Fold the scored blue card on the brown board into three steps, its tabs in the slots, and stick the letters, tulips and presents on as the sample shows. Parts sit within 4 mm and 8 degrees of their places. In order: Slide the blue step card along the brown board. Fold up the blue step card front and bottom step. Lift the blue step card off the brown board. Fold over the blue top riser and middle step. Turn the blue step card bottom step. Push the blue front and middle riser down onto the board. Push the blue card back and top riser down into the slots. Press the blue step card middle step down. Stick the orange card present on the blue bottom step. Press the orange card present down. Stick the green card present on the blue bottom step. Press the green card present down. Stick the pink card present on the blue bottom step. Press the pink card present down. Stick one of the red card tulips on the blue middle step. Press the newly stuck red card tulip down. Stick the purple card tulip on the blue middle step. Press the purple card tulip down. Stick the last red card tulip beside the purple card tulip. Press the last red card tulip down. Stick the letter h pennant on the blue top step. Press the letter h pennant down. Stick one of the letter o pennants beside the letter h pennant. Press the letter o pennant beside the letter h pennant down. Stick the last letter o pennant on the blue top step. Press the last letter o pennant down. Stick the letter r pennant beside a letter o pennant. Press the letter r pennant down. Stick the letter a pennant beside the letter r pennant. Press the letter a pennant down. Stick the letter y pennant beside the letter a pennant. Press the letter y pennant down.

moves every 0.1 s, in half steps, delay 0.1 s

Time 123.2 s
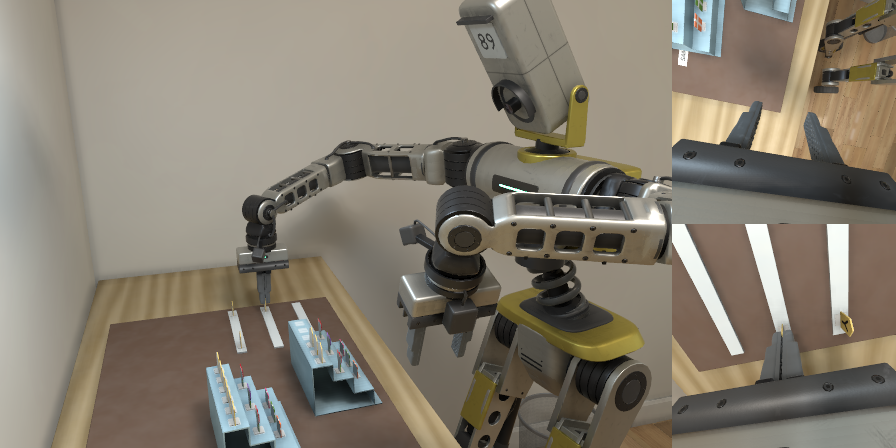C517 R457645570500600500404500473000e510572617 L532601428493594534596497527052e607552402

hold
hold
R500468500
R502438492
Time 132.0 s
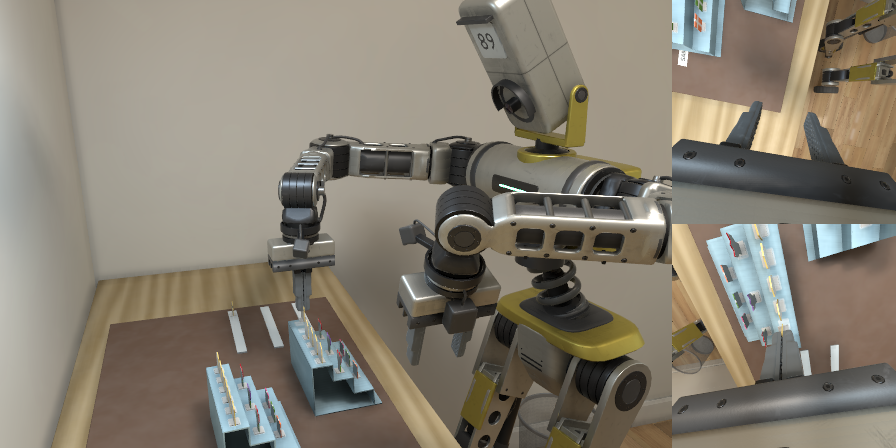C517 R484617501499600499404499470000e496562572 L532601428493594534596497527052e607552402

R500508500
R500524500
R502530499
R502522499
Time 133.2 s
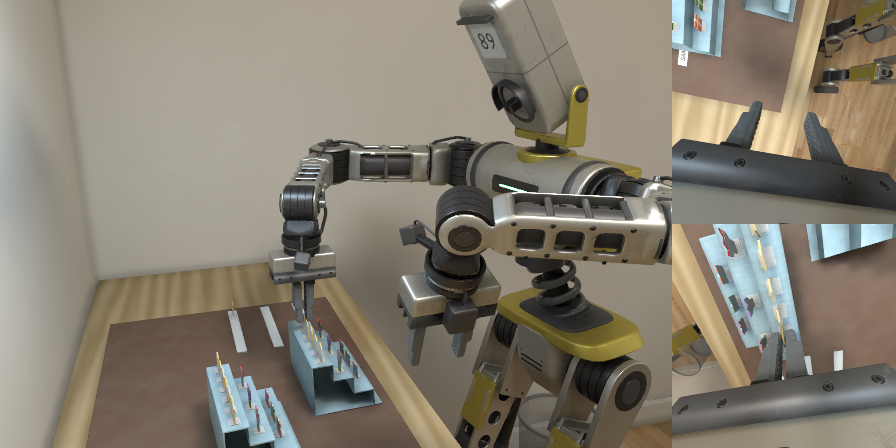C517 R484622501499600499404499470006e496564572 L532601428493594534596497527052e608552402

R504468503
R509484504
R511504503
R508516502
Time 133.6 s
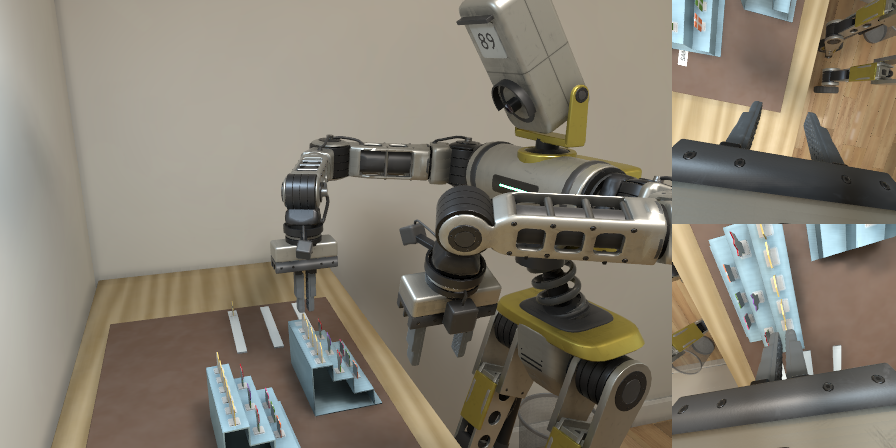C517 R486619501499600499404499470006e496563573 L532601428493594534596497527052e608552402

R503516501
R500510500
hold
R500506500
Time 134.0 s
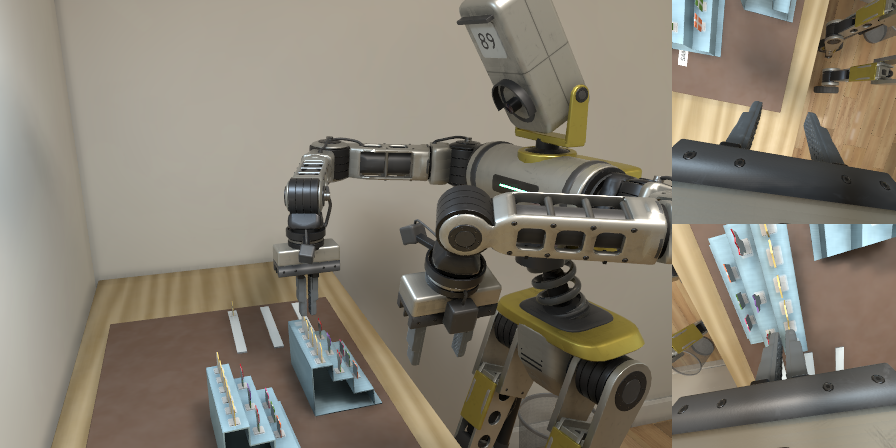C517 R486620501499600499404499470006e496564573 L532601428493594534596497527052e607552402

hold
R500496500
R500478500
R483472523
R454488562
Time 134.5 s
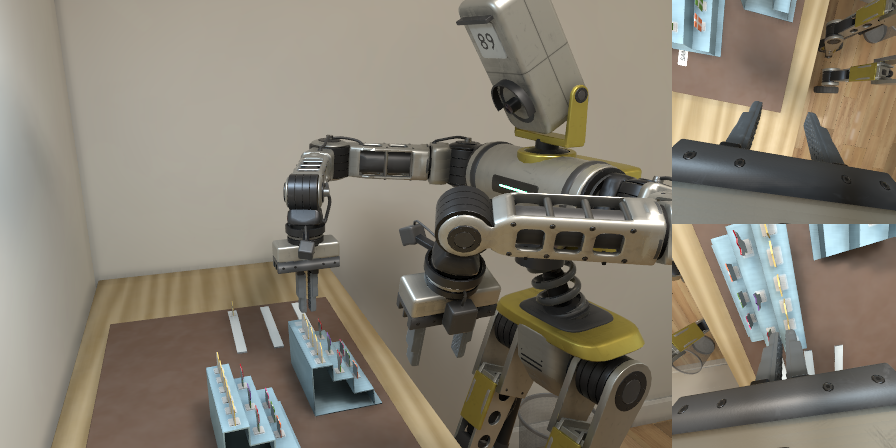C517 R485616503499600499404499470006e496562575 L532601428493594534596497527052e607552402

R432512592502502499503
R426530601
R428540597500502500503
R430546596
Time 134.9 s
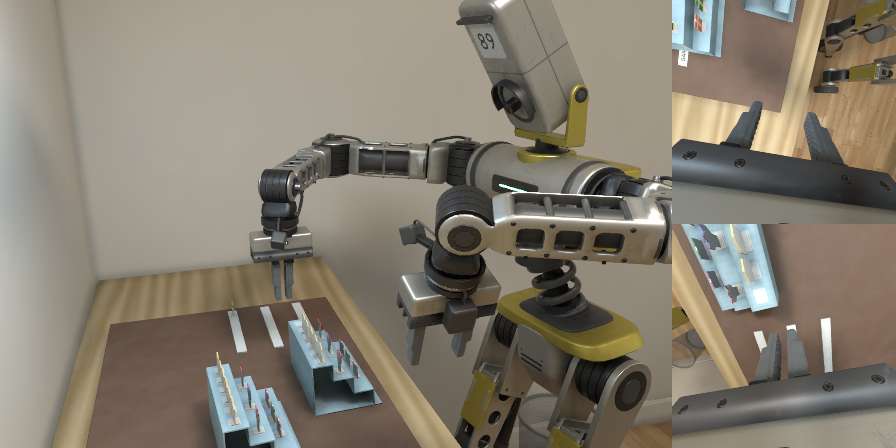C517 R468623526500600500404500472010e498565590 L532601428493594534596497527052e608552402

R429548594
R431548593500502500500
R431546593500502500504
R430542596
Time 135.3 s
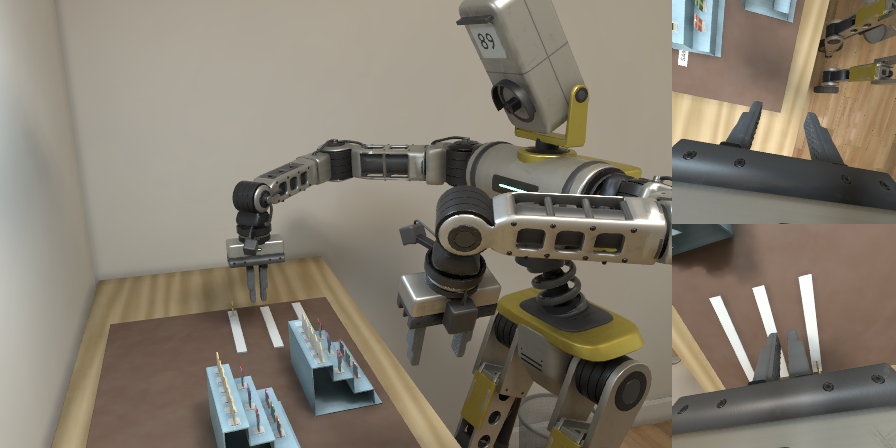C517 R455632543500600499404500473014e500570599 L532601428493594534596497527052e608552402

R428534597e506508515
R426524598501502502500e503504505
R444512577
R475506537
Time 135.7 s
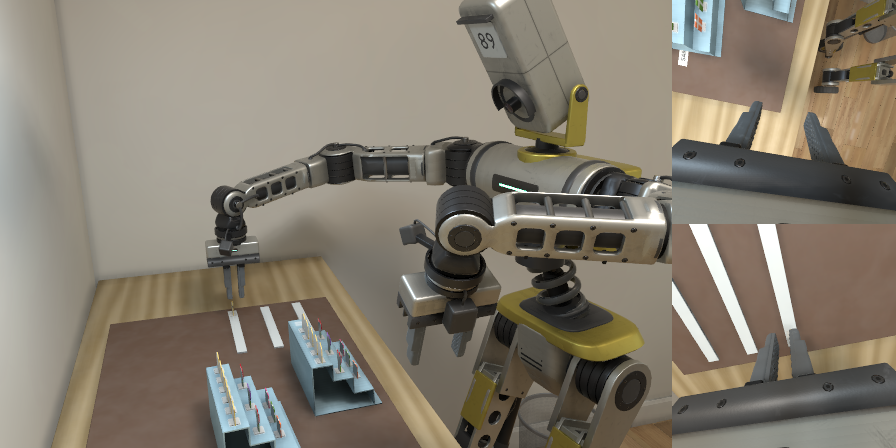C517 R440637563500600500404500474014e501572601 L532601428493594534596497527052e608552402

R494502506
hold
hold
R501522502
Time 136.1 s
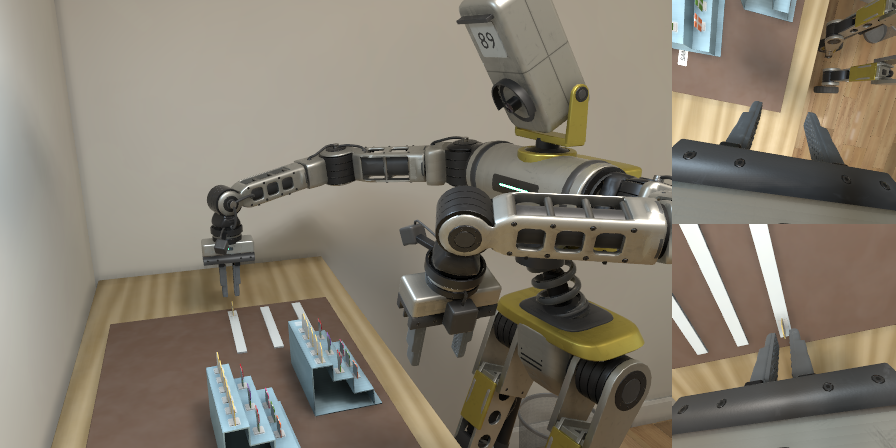C517 R439638564499600500404499473014e501572601 L532601428493594534596497527052e608552402

R499540503
R499536503
R498518501
R500506500
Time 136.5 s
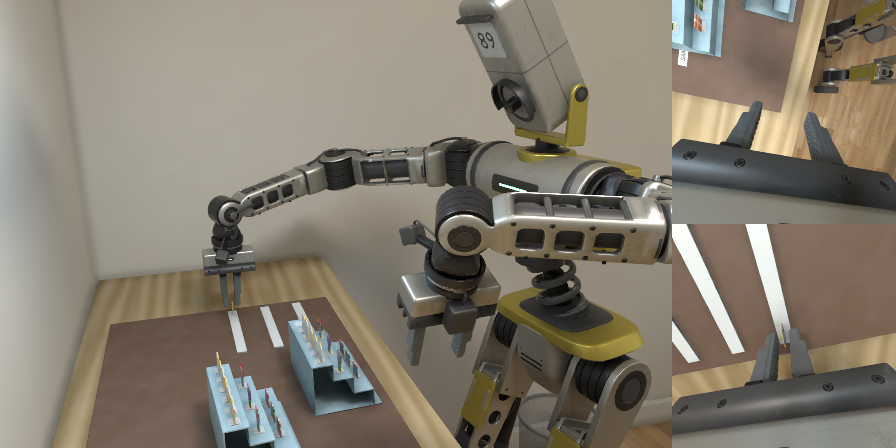C517 R439644565500600500404500473014e501575600 L532601428493594534596497527052e607552402

R500502500500500500485
hold
hold
hold
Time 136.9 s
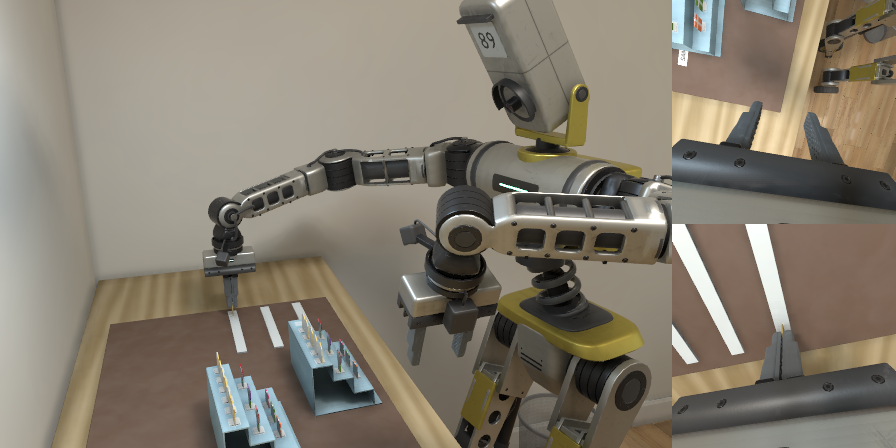C517 R439645565500600500404500473000e501575600 L532601428493594534596497527052e608552402

hold
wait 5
R500468500
R505440493
R532444455
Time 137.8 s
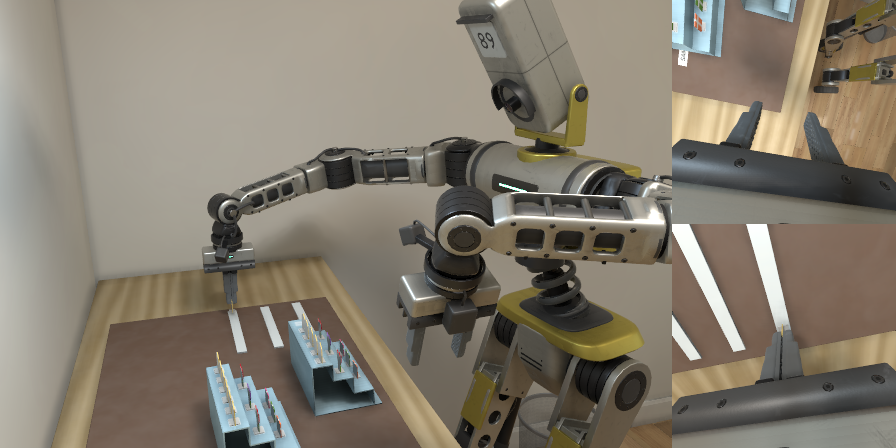C517 R440637563499600500404499474000e501572601 L532601428493594534596497527052e607552402

R564468414500498500500
R579472395
R579462395
R577456396499498498500e487478468
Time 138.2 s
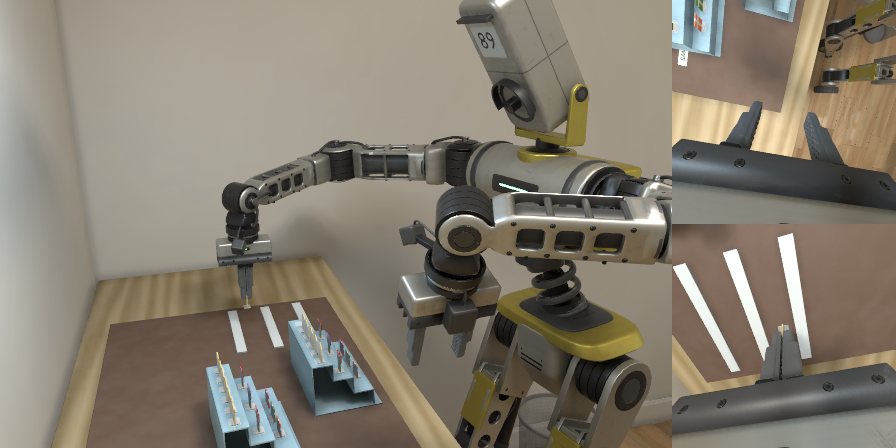C517 R455631544499600500404499473000e501569600 L532601428494594534596497527052e607552402

R577452396
R579452395
R580456396
R579466395500498500500
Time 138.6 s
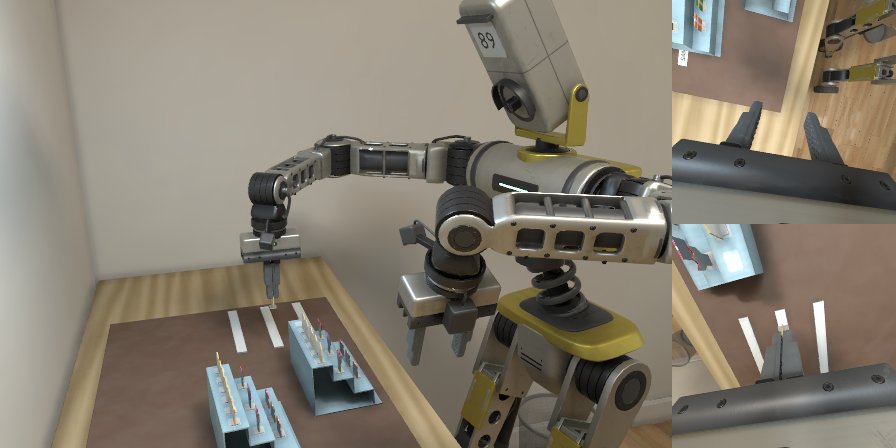C517 R472620522499600500404499472000e498564589 L532601428494594534596497527052e607552402

R574478399
R547488437
R515496478
R500500500499500498500
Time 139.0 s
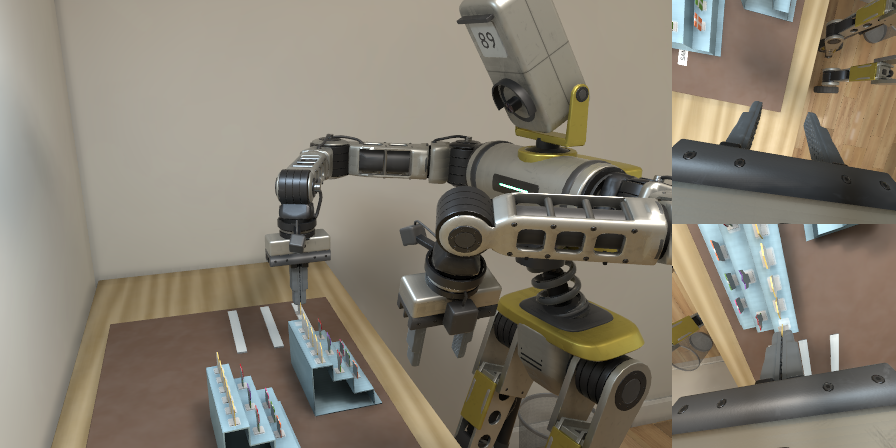C517 R482617508499600500404499471000e496563579 L532601428493594534596497527052e607552402

hold
R500504500
R498518501
R497530502
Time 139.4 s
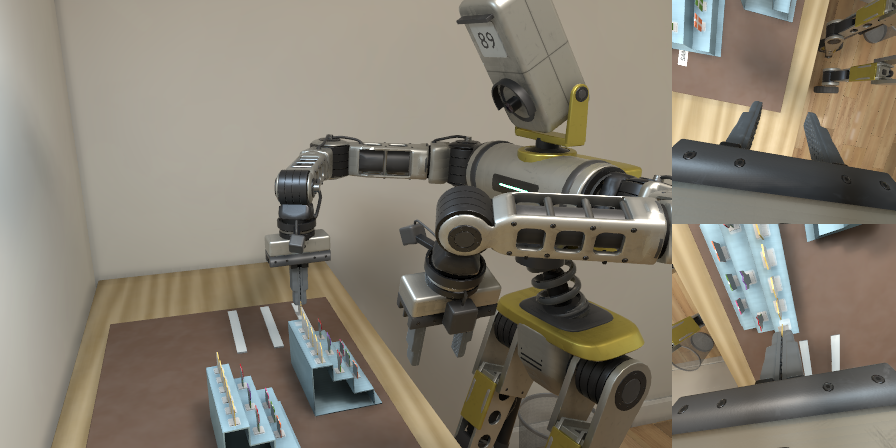C517 R482620508500600500404500471000e496564579 L532601428493594534596497527052e608552402

R498526501
R500516500
R500508500
R500502500500500500510
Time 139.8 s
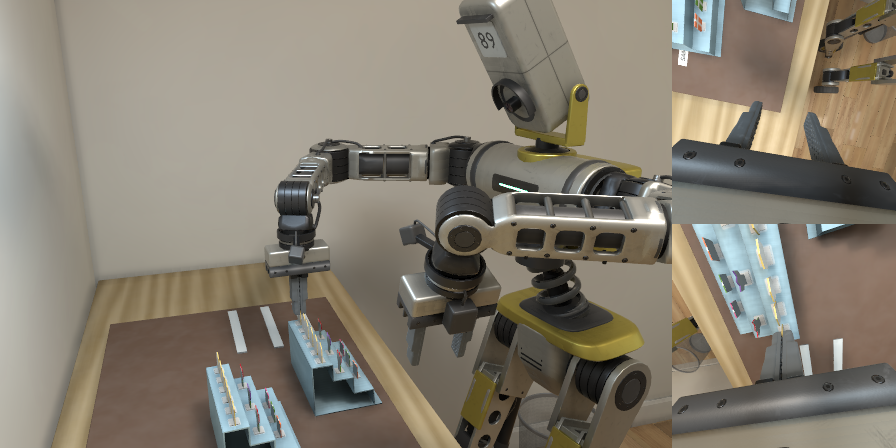C517 R482623508500600500404500471000e496566579 L532601428493594534596497527052e608552402

R500502500500500500508
hold
hold
R500496500
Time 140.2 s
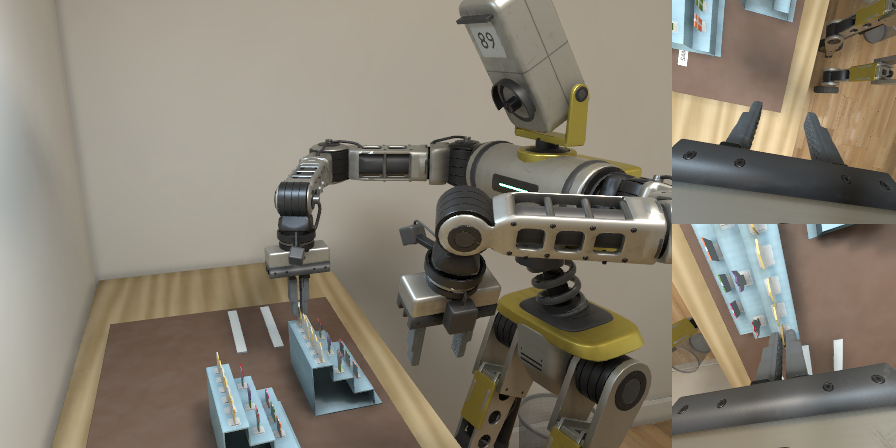C517 R482623508500600500404500471006e496566579 L532601428493594534596497527052e608552402

R500482500
R501468502e501478502
R508476502
R514494504
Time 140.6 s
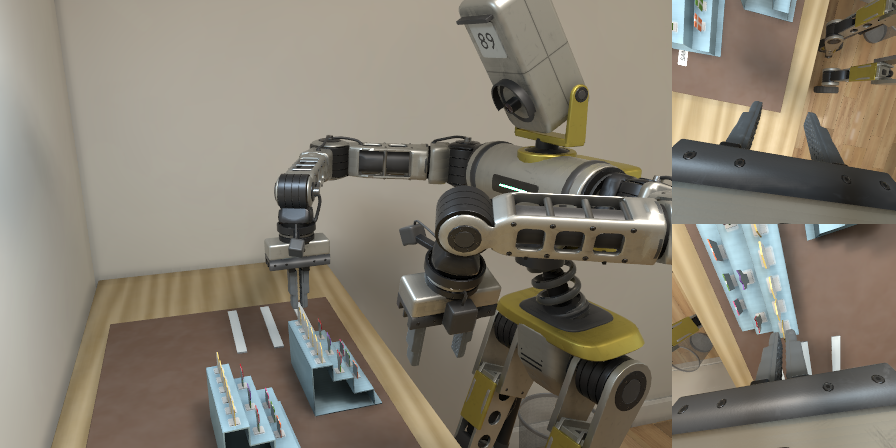C517 R483618508500600500404500471006e496563579 L532601428493594534596497527052e608552402

R509510504
R503518501
R502514499
hold
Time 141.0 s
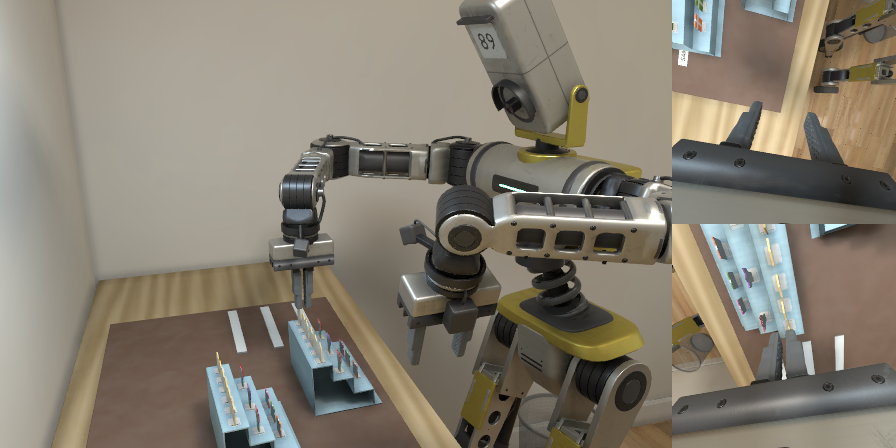C517 R484620509499600500404499471006e496564580 L532601428493594534596497527052e607552402

hold
R500488500
R495472507500498500511
R470468544
R447474589500500500520
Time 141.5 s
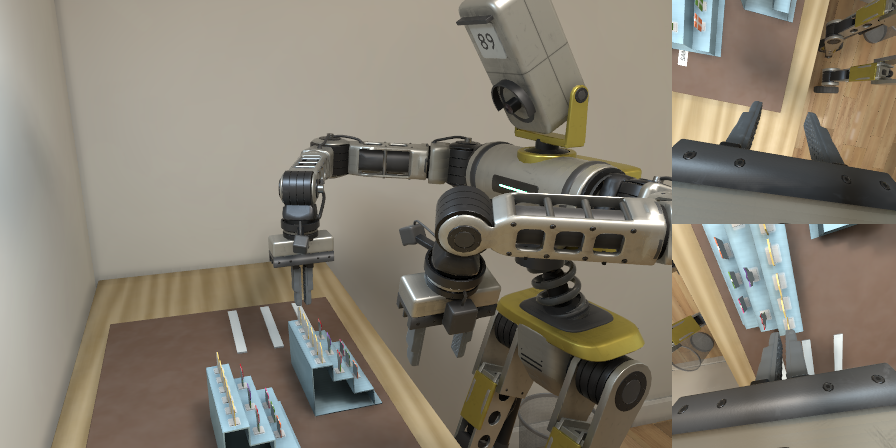C517 R481616512499600500405499470017e497562583 L532601428493594534596497527052e608552402

R433476610
R433472610500500500512
R433474610
R436480604
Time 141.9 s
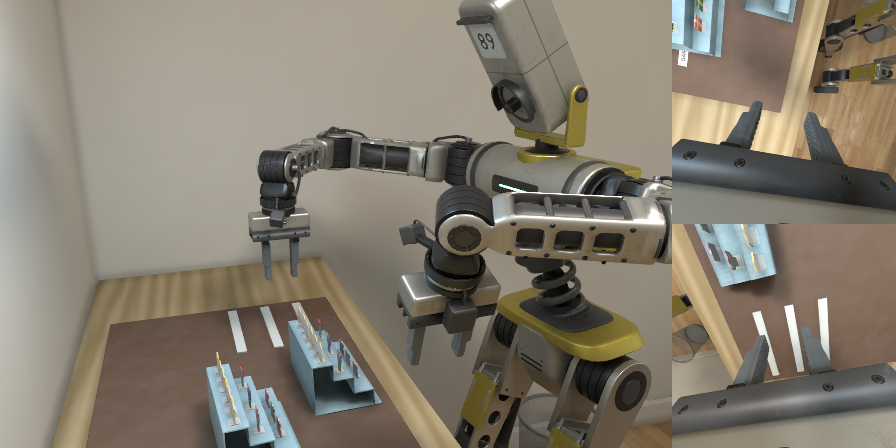C517 R467610536499600499405499470040e501561600 L532601428493594534596497527052e608552402

R461490565
R488496523502500499500
hold
R501500497
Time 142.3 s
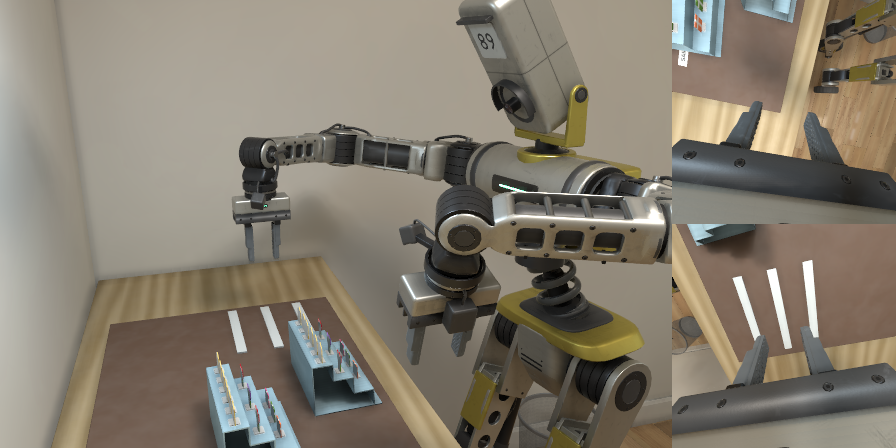C517 R462609544500600500405500470040e502561604 L532601428493594534596497527052e608552402

hold
hold
hold
hold
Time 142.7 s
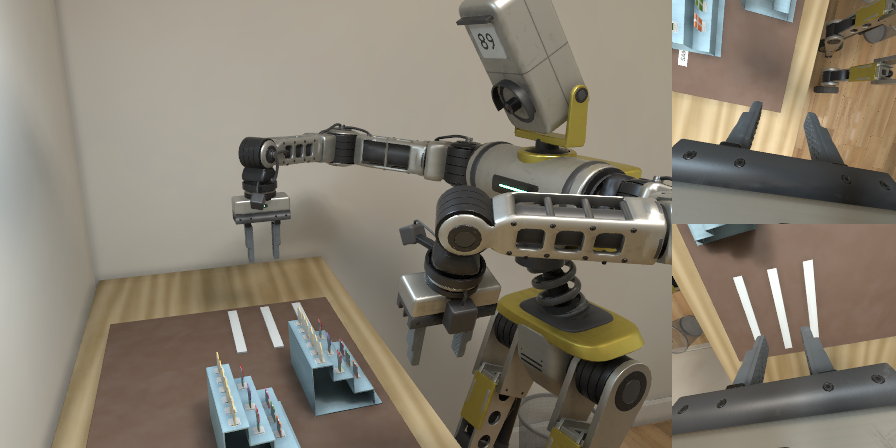C517 R462609544500600500405500470040e502561604 L532601428493594534596497527052e608552402

hold
hold
hold
hold
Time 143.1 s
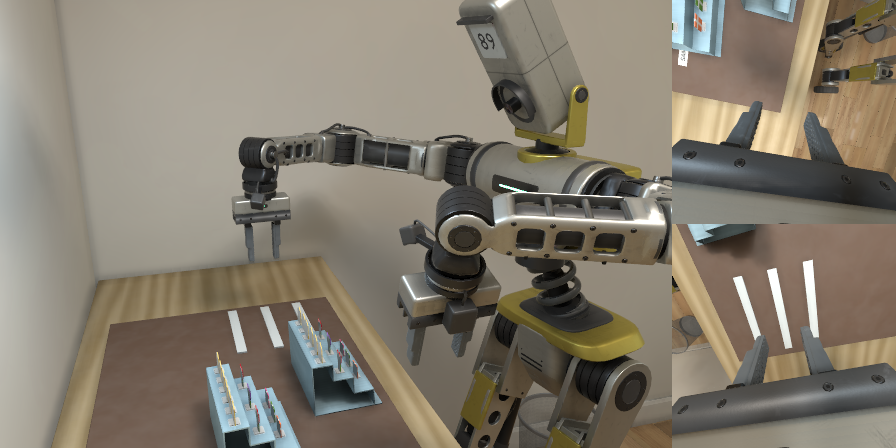C517 R462609544500600500405500470040e502561604 L532601428493594534596497527052e607552402

done
